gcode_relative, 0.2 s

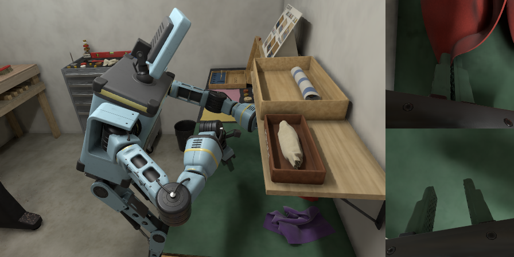R 445 -143 148, 27 21 -94, 62 -79 0, 35. L 748 26 22, 51 -23 -83, -84 6 -53, 2. Base. Camera 463 -976 833, -15 84 -52, 99 13 -8

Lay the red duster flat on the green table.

T1 G91 G1 X-3.0 Y1.5 Z0.9 A0.1 B0.6 C0.3 S35.4
T2 G91 G1 X-7.5 Y17.8 Z7.7 A0.0 B0.0 C0.0 S0.4
